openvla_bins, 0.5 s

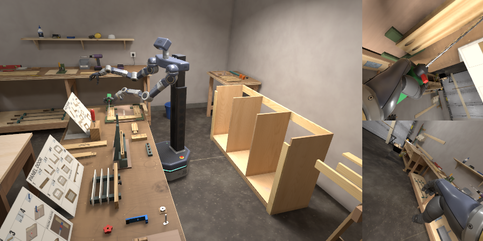R -974 -432 2496, -40 82 41, -88 -47 7, 76, tips 15 1 125, 21 92 125, 4 92 126, -13 93 122, -27 91 108. L -790 -206 2295, -95 -3 -30, 22 -77 -60, 0, tips 18 -36 119, 20 -50 122, 5 -43 120, -12 -45 120, -28 -59 109. Base. Camera 924, 3 -91 -42

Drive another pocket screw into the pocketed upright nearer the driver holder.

128 128 128 128 128 128 203 128 128 128 128 128 128 128 128 128 128 128 128 128 128 128 128 128 127 128 128 128 0 128 128 128 128 128 128 128 128 128 128 128 128 128 128 128 128 128 128
